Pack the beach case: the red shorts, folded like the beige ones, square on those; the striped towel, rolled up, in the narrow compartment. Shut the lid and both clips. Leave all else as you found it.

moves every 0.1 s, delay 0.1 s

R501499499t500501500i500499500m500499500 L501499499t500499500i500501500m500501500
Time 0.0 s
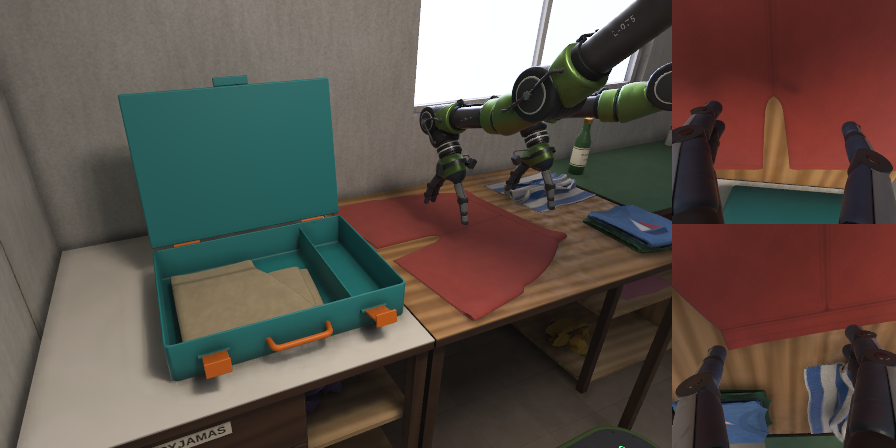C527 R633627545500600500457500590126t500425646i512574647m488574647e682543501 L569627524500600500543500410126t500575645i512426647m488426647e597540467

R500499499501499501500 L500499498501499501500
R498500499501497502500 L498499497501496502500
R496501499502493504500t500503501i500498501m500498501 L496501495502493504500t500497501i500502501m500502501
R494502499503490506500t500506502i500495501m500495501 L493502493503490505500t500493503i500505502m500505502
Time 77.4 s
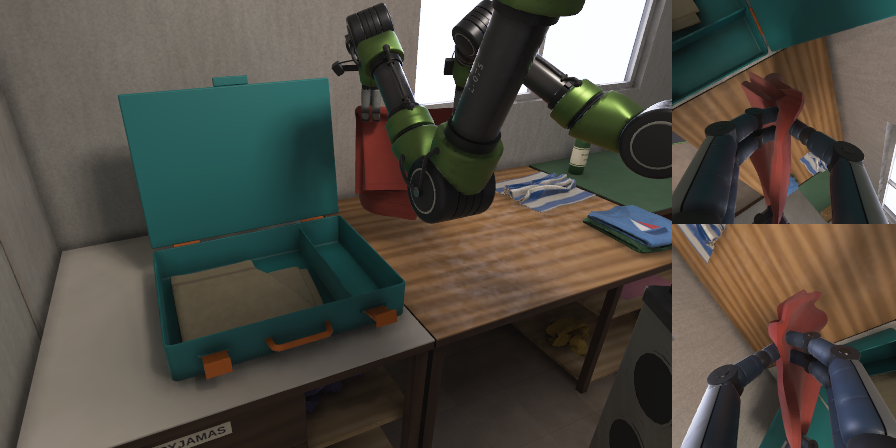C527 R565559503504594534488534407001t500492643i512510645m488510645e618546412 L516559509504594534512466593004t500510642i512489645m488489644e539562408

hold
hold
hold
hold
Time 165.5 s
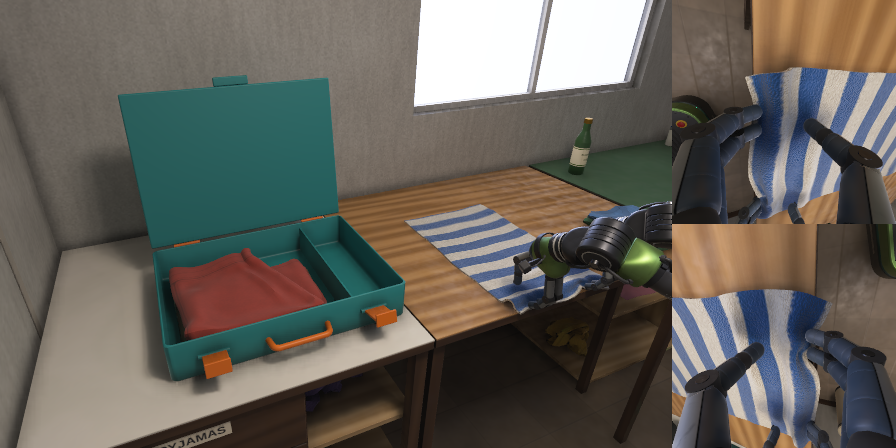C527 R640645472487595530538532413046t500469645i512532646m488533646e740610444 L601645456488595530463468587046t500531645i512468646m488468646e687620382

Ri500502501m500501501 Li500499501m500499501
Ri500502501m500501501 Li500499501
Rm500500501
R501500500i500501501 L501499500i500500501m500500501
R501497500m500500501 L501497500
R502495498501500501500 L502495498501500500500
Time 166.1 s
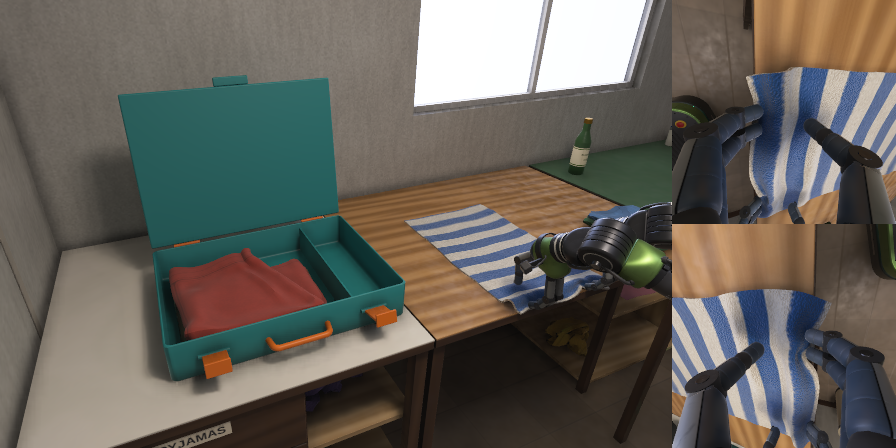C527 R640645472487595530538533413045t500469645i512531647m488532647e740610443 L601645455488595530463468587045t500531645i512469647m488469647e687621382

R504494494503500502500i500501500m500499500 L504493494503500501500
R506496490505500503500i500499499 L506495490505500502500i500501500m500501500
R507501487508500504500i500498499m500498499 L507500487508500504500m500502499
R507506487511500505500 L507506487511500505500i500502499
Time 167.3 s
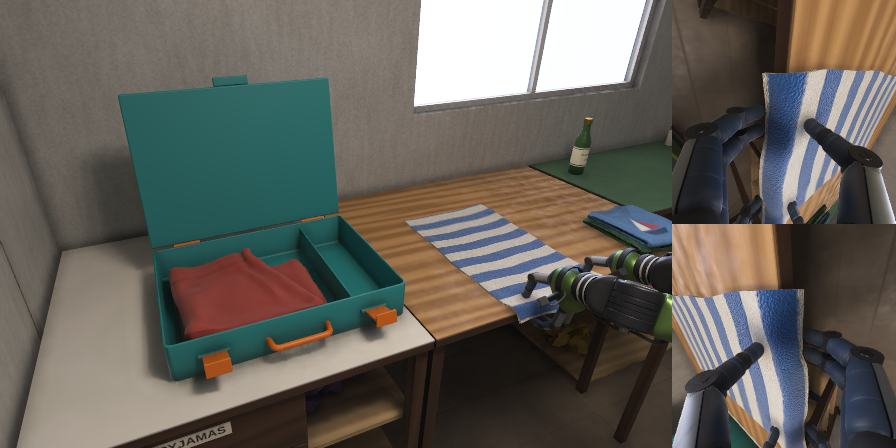C527 R643652466476579556532561427044t500469645i512530646m488530647e747614438 L604652449477580556469439573043t500531645i512470646m488470646e702622373

R506502491 L505502490505500502500
R504501493502500501500 L504500493
Rt500502500
L502499499t500498500
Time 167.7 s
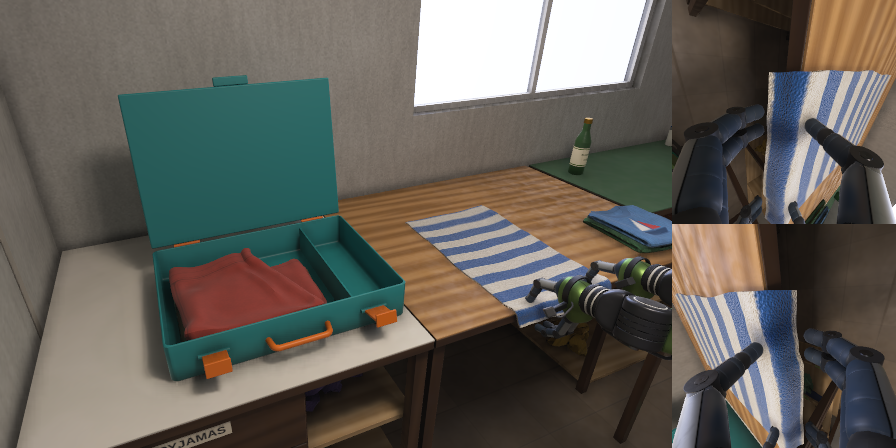C527 R644653463474575560530566431045t500468645i512530646m488530647e748614437 L605653446475576560470435569045t500532646i512470646m488470646e706622372

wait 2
Rt500503500
L501500500
L501501500t500498499
Rt500503500
hold
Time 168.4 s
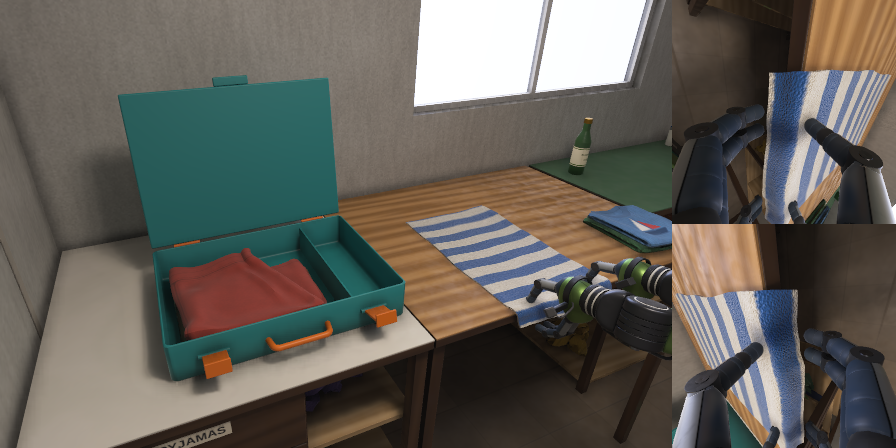C527 R644653463474575560530566431045t500468646i512530646m488530647e748614437 L606653446475576560470435570044t500532646i512470646m488470646e706622371

Rt500504500 Lt500497500
Lt500498500
Rt500504499 Lt500496500i500503500m500503500
R502500500500500500500t500502499i500501500m500501500 Lt500494499i500504500m500504500
R502502499503500501500 L501501499502500501500t500496500i500503500m500502500
R502503499506500503500t500499499i500503500m500503500 L502503499506500503500t500500499i500497500m500497500
R501505500510500504500 L502506499510500504500t500503500i500494500m500494500
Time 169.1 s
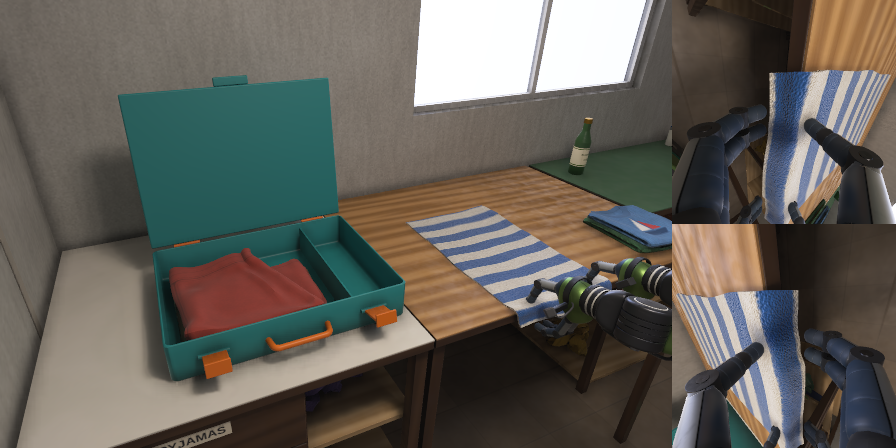C527 R644653463474575561530566431045t500469645i512531646m488530647e748614436 L605653446475575561470434569040t500531645i512473646m488473646e706622371

R501507500513500506500t500498500i500503500m500503500 L502507500513500505500t500503500
R501506500514500506500 L501506500514500506500t500503500i500495500m500495500
R501505501515500506500t500501500i500499500m500499500 L500505501515499507500t500499500i500499500m500499500
R500503503514500506500t500505500i500496500m500496500 L499503502515499506500i500501500m500501500
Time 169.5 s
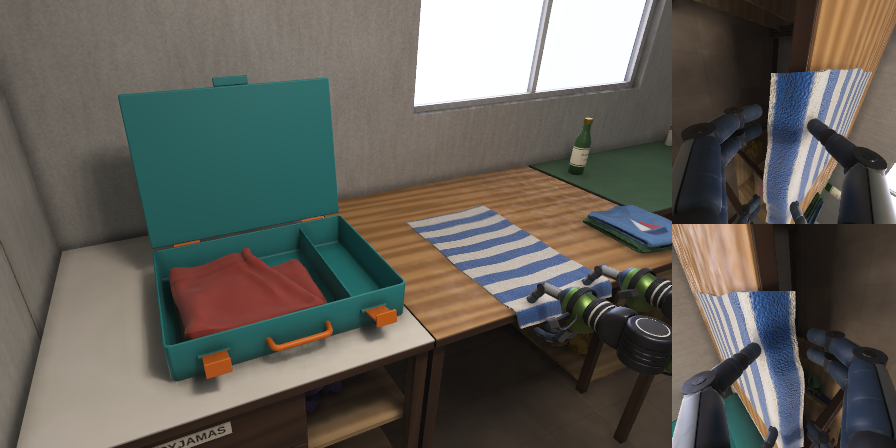C527 R644655463469564571525577442051t500465645i512533646m488533646e747613435 L606655446471565571474424559051t500535645i512468646m488468646e708622371

R499501504513500506500t500503500i500497500m500497500 L499501503513499506500t500496500i500504500m500504500
R499500504509500504500t500505500i500497500m500497500 L499500503509500504500t500498500i500501500m500501500
Rt500512497i500491498m500491498 L499499503t500491498i500506499m500506499
R500497502499500500500t500501500i500499500m500499500 L500497502500500500500t500495500i500504500m500504500
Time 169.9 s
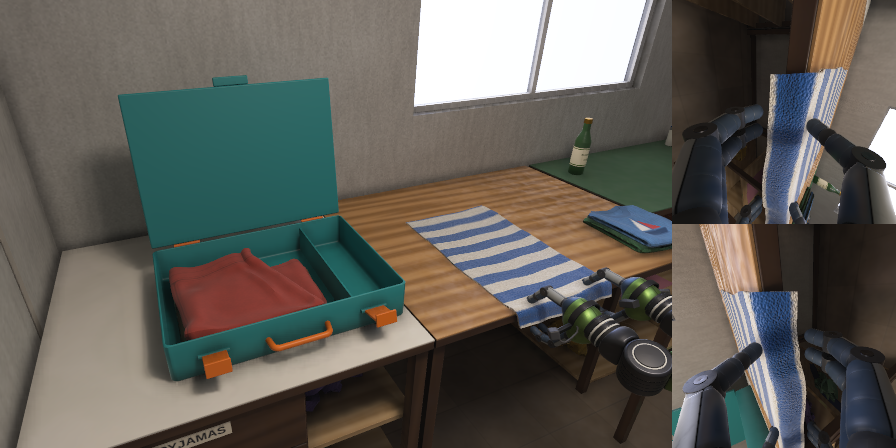C527 R644655464466550580520587454045t500468645i512530646m488530647e744612434 L605656447466551579480414546047t500534645i512469646m488469646e708622371

R501496501495500498500t500508498i500494499m500494499 L501495501495500498500i500504500m500504500
R502495500491500497500t500498501i500500501m500500501 L501494500492500497500i500501500m500501500
R501494500489500496500t500508499i500494499m500494499 L501493500489500496500t500491498i500506499m500506499
R501494500487500495500t500517495i500488497m500488497 L501493501487500495500t500499500i500501500m500501500
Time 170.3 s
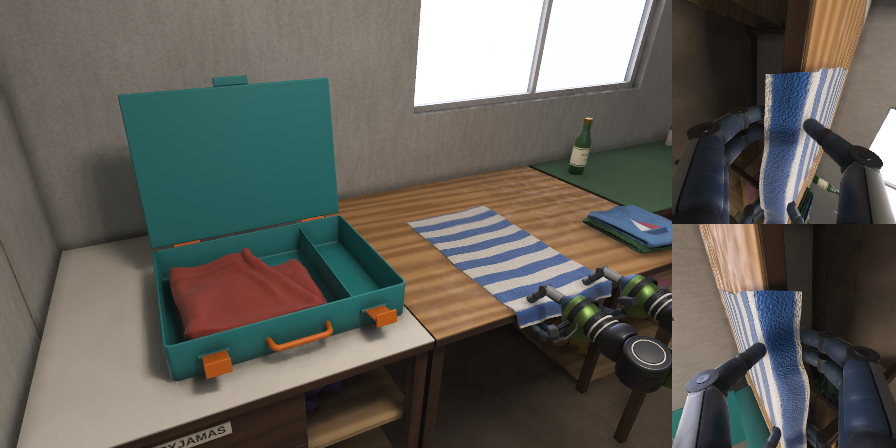C527 R644654465466553578521585451036t500472644i512525646m488525646e745612434 L605655448467554578479416549040t500530645i512473646m488473646e708622371

R501494500486500494500t500524491i500482494m500482494 L501494500486500494500t500490498i500508499m500507499
R502495500485500493500t500520493i500486496m500486496 L501494500485500493500t500482494i500514496m500513496
R502496499485499493500t500512497i500494499m500494499 L500494499485500494500t500477492i500518495m500517495
R502496498486500494500t500505500i500501502m500501502 L501494498486500494500t500480493i500514496m500514496
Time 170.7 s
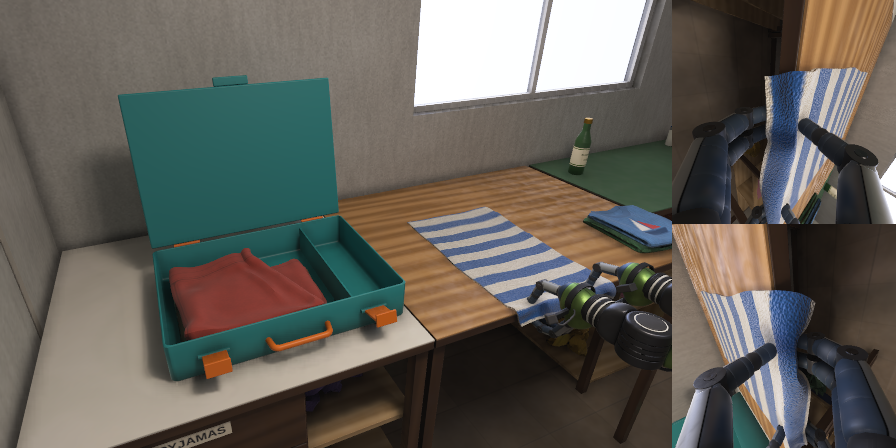C527 R644652465470567568526574438007t500485641i512510641m488510641e747614436 L605653448472568568473426562024t500522644i512481645m488481645e707622371

R502495497488500495500t500502501i500503503m500502502 L502494497488500495500t500489497i500506499m500507499
R502493497492500496500t500500502i500504503m500503502 L503494496492500496500t500496500i500500501m500500501
R502492497t500495503i500508503m500507503 L503494496t500500502i500498502m500497503
Rt500491503i500510502m500510502 L502495497t500502502i500498502m500496503
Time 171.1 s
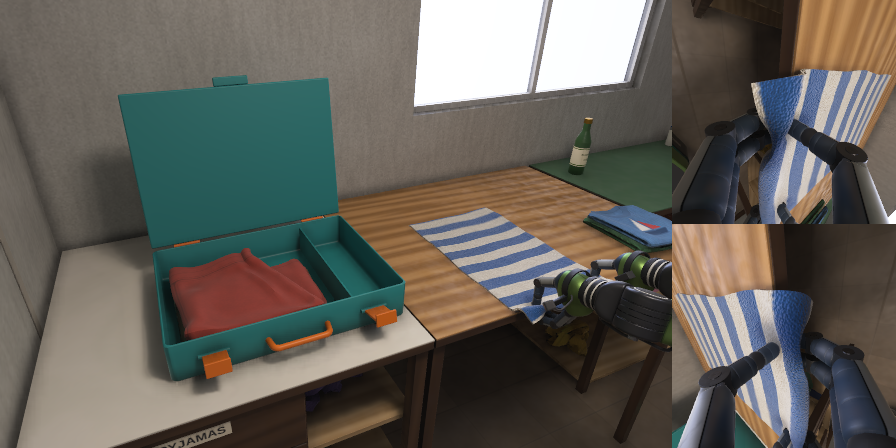C527 R644650464475578557531563428008t500487642i512511644m488512644e748614437 L605651447476578557469438572001t500510641i512491643m488492642e705622372

Rm500508502 L502496498499500500500t500503503i500498502
Ri500505501 Lt500503502i500498501m500497501
R502499500 Li500498501m500498501
Lt500502501
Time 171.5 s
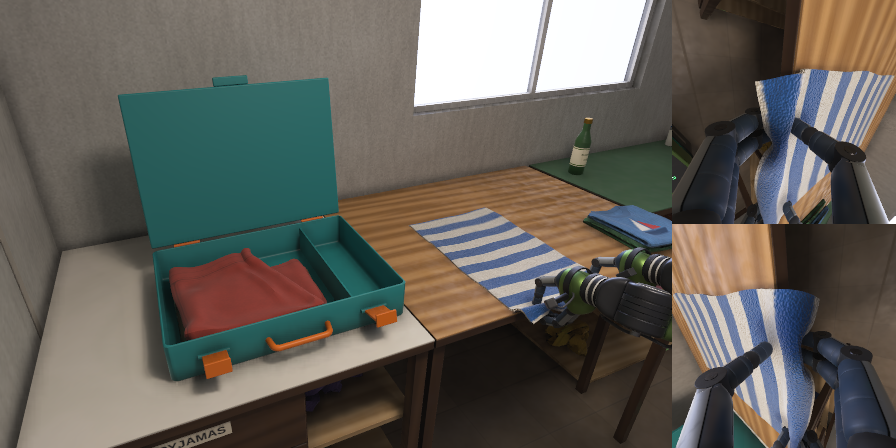C527 R644649463476579557532562428026t500478645i512521647m488521647e748614437 L606649446477579556468439573009t500514644i512488645m488487645e705622372

Lt500502501m500499501
Lt500502501i500499501m500499501
L501499500501500501500m500499501
R502499499501500501500 L501499499502500501500
R502498497503500502500t500499500i500501500m500501500 L502498498503500501500t500501500i500499500m500499500
R503498495504500502500 L503497496504500502500t500504500i500496500m500496500
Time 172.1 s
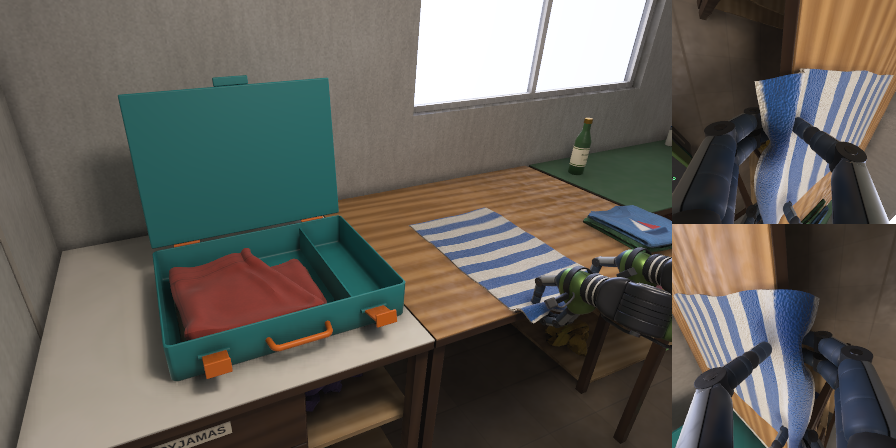C527 R644649463475578557531562428026t500478645i512521647m488521647e748614437 L606649446476578557469438572013t500516645i512486646m488486646e706622372

R504497494505500502500t500498500i500501500m500502500 L503496495505500503500t500507500i500492500m500493500
R504497494506500503500t500499500m500501500 L503496495506500503500t500507500i500492500m500492500
R503497494506500503500 L503497496506500502500
R503498495505500502500 L503498497505500502500
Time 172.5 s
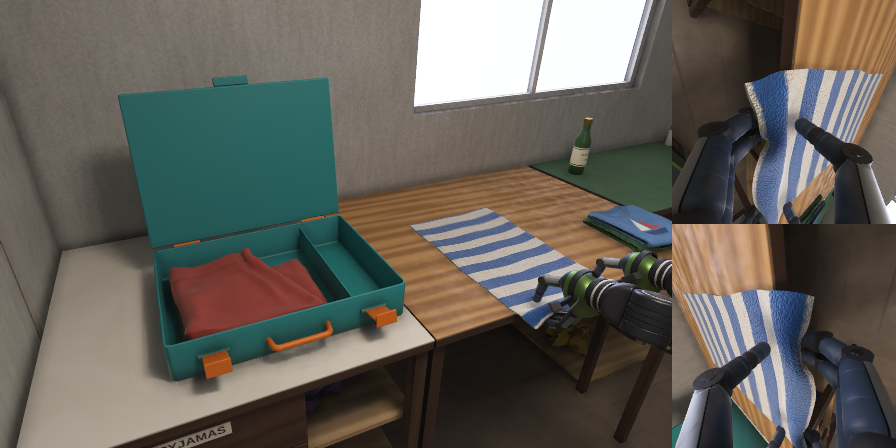C527 R645648461473574561530567432029t500476645i512522647m488523647e749614436 L606648445474575561470434569025t500522645i512480646m488480646e708622371

L502498498
hold
hold
hold
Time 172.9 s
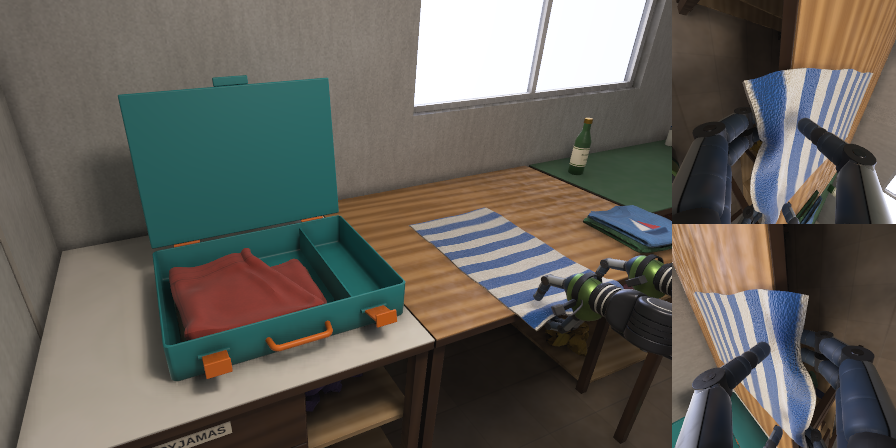C527 R646648460472571564528570435029t500476645i512522647m488523647e749614435 L606648444473572564472430566030t500524645i512477646m488477646e709622371

R501499499501500501500i500499500m500499500 L502500499t500501500
R502499499t500503500i500497500m500497500 L502500499501500501500t500497499i500503499m500503499
R502500498501500501500t500505499i500495499m500495499 L502500498502500501500t500498500i500503500m500503500
R502500498502500501500t500502500i500497500m500496500 L502500497502500501500t500496499i500503499m500503499
R502500498t500503499i500497499m500497499 L502501497502500501500t500489497i500508498m500508498
